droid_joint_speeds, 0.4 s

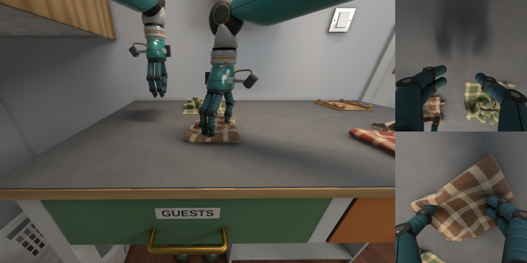R joints 109 42 -85 81 93 -79 -80, 555 -59 198, 0 0 -100, -79 61 0, 87, tips 0 -52 146, 12 51 147, -12 51 147. L joints 115 27 -82 25 -82 89 20, 689 125 268, 1 0 -100, 100 -6 1, 49, tips 0 34 145, 12 -32 147, -12 -33 146. Torso joints 405. Base. Head 0 25. Camera 191 0 343, 91 0 -42, 0 -100 0

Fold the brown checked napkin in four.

[0.03, 0.02, 0.03, 0.00, 0.03, -0.05, -0.02, 0.30, 0.000, 0.003, 0.000, 0.000, -0.004, 0.000, 0.000, 0.000, 0.000, 0.00, 0.00, 0.00, 0.00, 0.00, 0.00, 0.00, 0.61, 0.000, 0.000, 0.000, 0.000, 0.000, 0.000, 0.000, 0.000, 0.000, 0.000, 0.000, 0.000, 0.000, 0.00, 0.00]
